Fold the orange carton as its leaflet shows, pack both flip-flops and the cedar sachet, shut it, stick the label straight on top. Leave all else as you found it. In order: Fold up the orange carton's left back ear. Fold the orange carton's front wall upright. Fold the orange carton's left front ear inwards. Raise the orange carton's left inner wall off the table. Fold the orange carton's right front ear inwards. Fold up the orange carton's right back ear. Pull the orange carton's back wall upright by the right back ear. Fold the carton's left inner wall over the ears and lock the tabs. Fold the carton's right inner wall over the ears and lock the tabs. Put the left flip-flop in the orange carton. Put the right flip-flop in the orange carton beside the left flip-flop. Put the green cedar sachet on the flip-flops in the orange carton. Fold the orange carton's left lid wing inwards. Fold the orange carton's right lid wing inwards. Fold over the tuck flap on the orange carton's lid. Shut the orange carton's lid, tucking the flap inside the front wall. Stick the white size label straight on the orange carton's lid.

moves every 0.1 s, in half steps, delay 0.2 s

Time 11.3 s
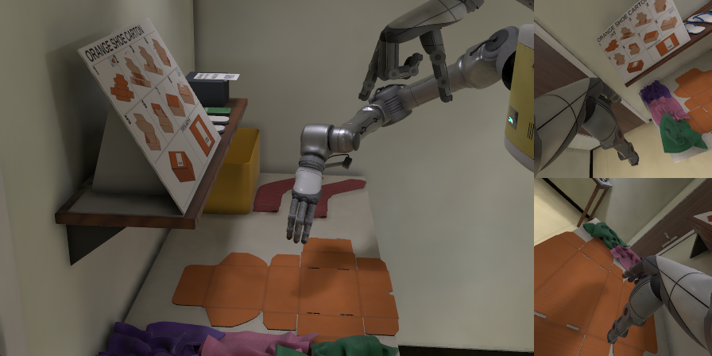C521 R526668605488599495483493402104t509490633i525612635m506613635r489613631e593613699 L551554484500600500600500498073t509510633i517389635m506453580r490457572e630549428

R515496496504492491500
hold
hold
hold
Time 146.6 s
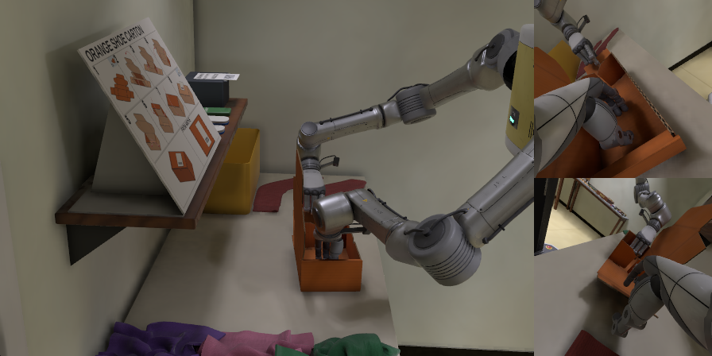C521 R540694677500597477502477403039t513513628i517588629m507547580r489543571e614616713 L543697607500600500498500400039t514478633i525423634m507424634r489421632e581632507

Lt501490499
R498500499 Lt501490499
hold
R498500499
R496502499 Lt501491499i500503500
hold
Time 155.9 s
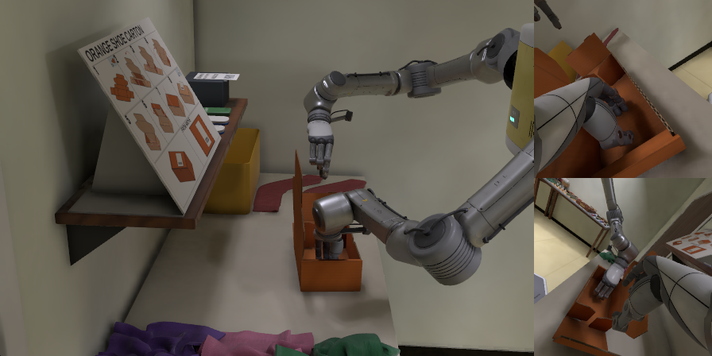C521 R541649653498595470493469405051t512510634i518598636m505556614r488544598e620600724 L543697607500600500498500400039t514478633i525423634m507424634r489421632e581632507

Rm501511500
Ri501504499r501508499
R499502502t501506501i500499500m500496500r500498499
R499506509497500501500t501509501i500495500m500491500r500493499
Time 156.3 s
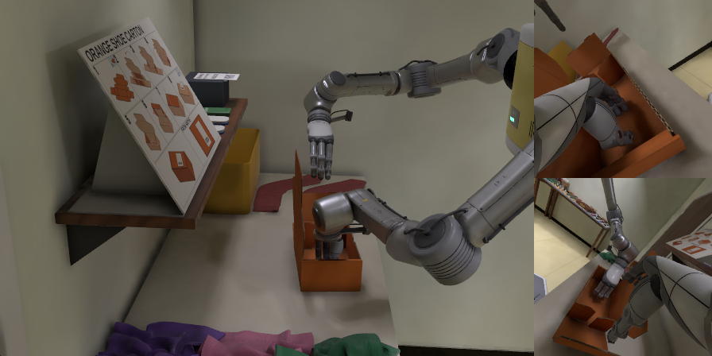C521 R541649653498595470493469405104t509490633i525610636m506610636r488610632e620600724 L543697607500600500498500400039t514478633i525423634m507424634r489421632e581632507

R498508513496502499500t502511501i500492500m500489500r500489500
R500508514496502499500t502510500i500491500m500490500r500490500
R500508514496500499500t502510500i500490500m500490500r500489500
R500508514494500501500t502509500i500490500m500489500r500489500
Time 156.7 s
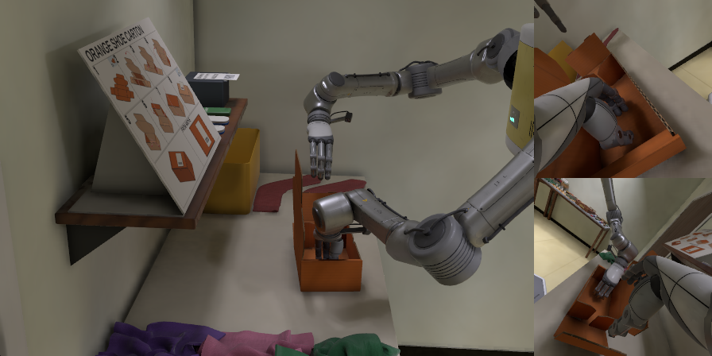C521 R541650655497595468493468406089t510499634i525605636m506603636r489604631e621601724 L543697607500600500498500400039t514478633i525423634m507424634r489421632e581632507

R497508515494502501500t502509500i500490500m500489500r500489500
R498510518494502501500t502510500i500490500m500489500r500489500
R498512521496502499500t502509500i500489500m500489500r500489500
R498512521496502499500t502509500i500489500m500489500r500489500
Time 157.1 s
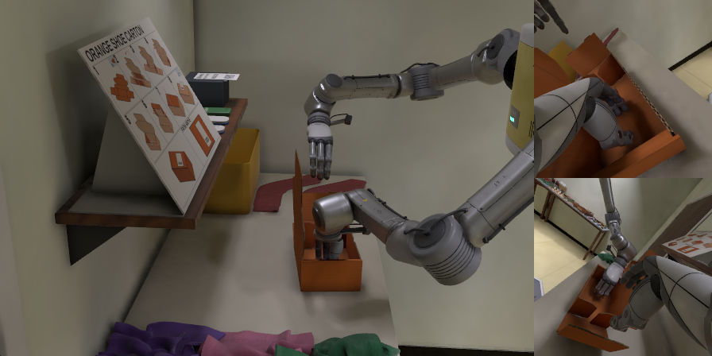C521 R541652659496593464492464407061t512512634i525591636m506588636r489589631e623603724 L543697607500600500498500400039t514478633i525423634m507424634r489421632e581632507

R498512521494502501500t502509500i500489500m500489500r500489500
R498512521493502500500t502509500m500494500r500495500
R500512522493502500500t501504500i500494500m500496500r500496500
R500512522494502501500t501503500i500496500
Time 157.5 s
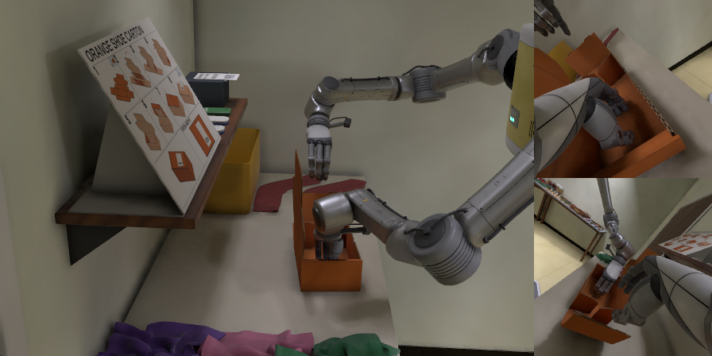C521 R541654662496592461491460409039t514522634i525579636m506576636r489576631e625604724 L543697607500600500498500400039t514478633i525423634m507424634r489421632e581632507

R497512522494502501500t500501500
R497512522494502501500t500507499i500495499m500497499
R498512521493502500500t500502500i500499500m500499500
R498512521494502501500t500501500
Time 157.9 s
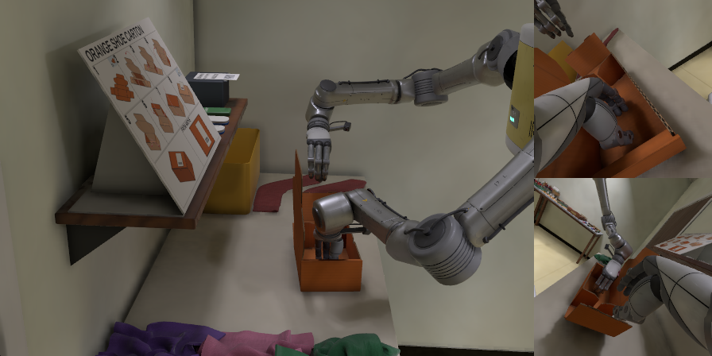C521 R541657668494589456490455411029t515527634i525572636m506572636r489572631e626607723 L543697607500600500498500400039t514478633i525423634m507424634r489421632e581632507

R498512521496502499500m500501500
R498512521496502499500
R497510519494502501500
R498510518494502501500e497504498
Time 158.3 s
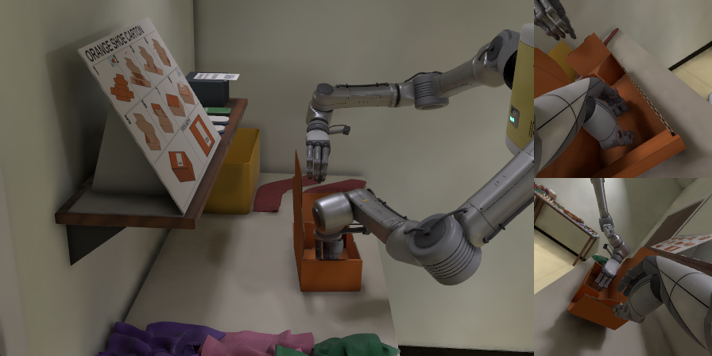C521 R541659672493588452489452413025t515530634i525571636m506571636r489572631e627608722 L543697607500600500498500400039t514478633i525423634m507424634r489421632e581632507

R499508516496502499500
R498508513496502499500
R499508512
R498508513496500499500
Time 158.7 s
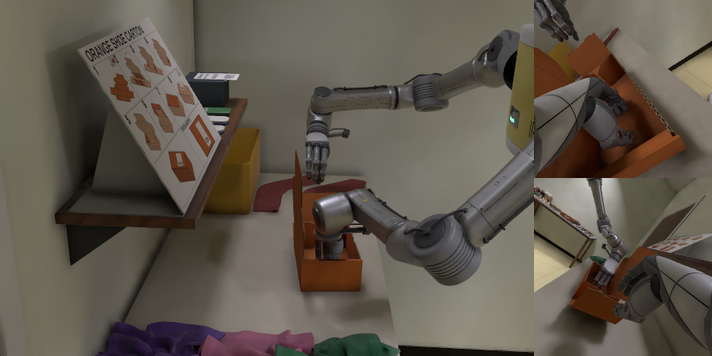C521 R540661676492586449488448415026t515529634i525571636m506571635r489572631e626609722 L543697607500600500498500400039t514478633i525423634m507424634r489421632e581632507

R499520516494502501500
R498550518492500502500
R499574512490500500500
R498582496490500500500
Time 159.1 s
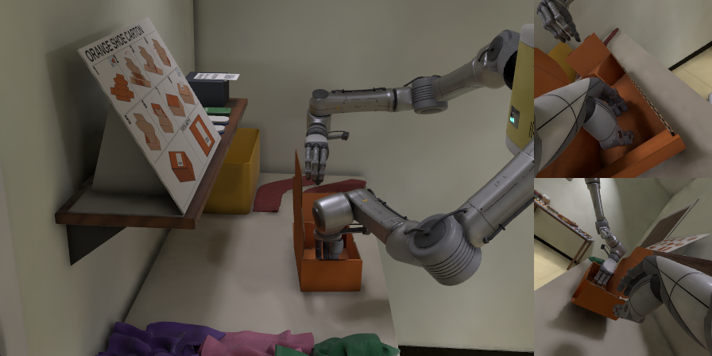C521 R540663679491584446487445417026t515529634i525571636m506572635r489572631e626611721 L543697607500600500498500400039t514478633i525423634m507424634r489421632e581632507

R500582483493498500500
R500580476494498501500e464536457
R500572468497498501500e465530459
R500558464497498501500e471526464
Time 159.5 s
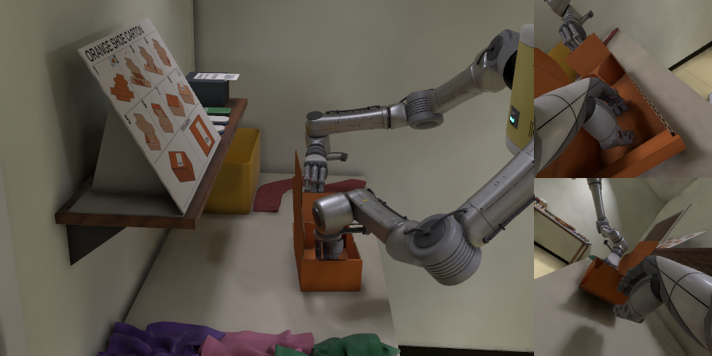C521 R540679679491579439488439422026t515529634i525571636m506572635r489572631e620621712 L543697607500600500498500400039t514478633i525423634m507424634r489421632e581632507

R498534460497496501500e479520471
R497508462497494501500e488512482
R497484462494492501500e491506492
R495470461490490500500
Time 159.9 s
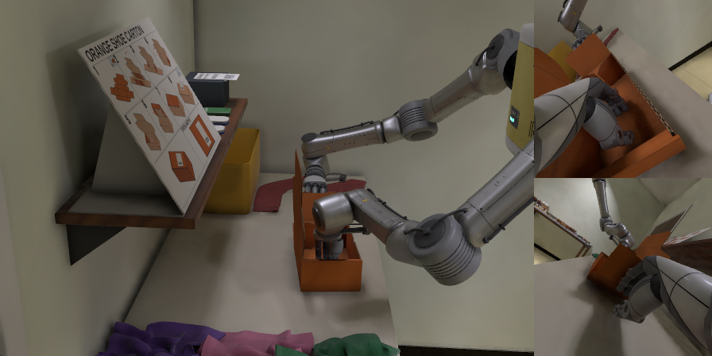C521 R540691671492577437490436424026t515529634i525571636m506571635r489572631e615627705 L543697607500600500498500400039t514478633i525423634m507424634r489421632e581632507

R495466458487488501500
R495468453486488500500m500501500
R496474452487490501500
R497476454488492499500
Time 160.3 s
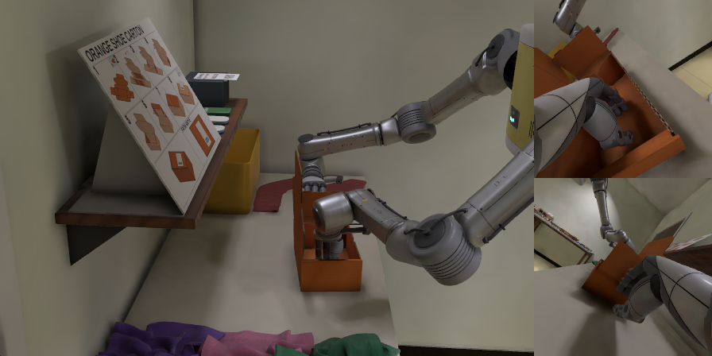C521 R539686663496573431496431427025t515529634i525571636m506571635r489572631e613627703 L543697607500600500498500400039t514478633i525423634m507424634r489421632e581632507

R498476460491494499500
R499474466494494498500i500502500
R499478466497496501500
R499488466504498501500e507498507
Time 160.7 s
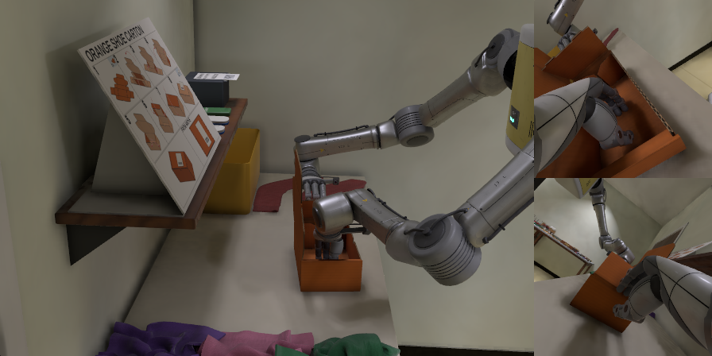C521 R539680654500567426500426433025t515529634i525570635m506572635r489572631e611629700 L543697607500600500498500400039t514478633i525423634m507424634r489421632e581632507

R499498466514500500500e508494513
R494504469523502501500i500502500e508490517
R493510471532502502500
R492514476538500501500i501500500m500501501
